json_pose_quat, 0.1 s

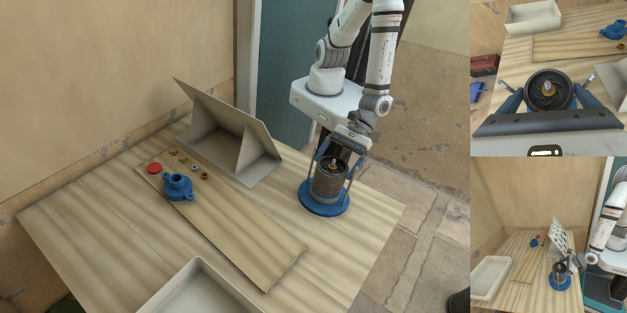R 412 377 141, 75 15 -65, 19 -98 0, 102. Base. Camera 1021 757 778, -41 -62 -67, -84 55 0
{"arm": {"position": [0.412, 0.377, 0.141], "rotation": [0.041, -0.904, -0.086, -0.417], "gripper": 0.102}, "base": [0.000, 0.000, 0.000]}

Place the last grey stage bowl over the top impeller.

{"arm": {"position": [0.410, 0.376, 0.143], "rotation": [0.042, -0.905, -0.085, -0.415], "gripper": 0.110}}
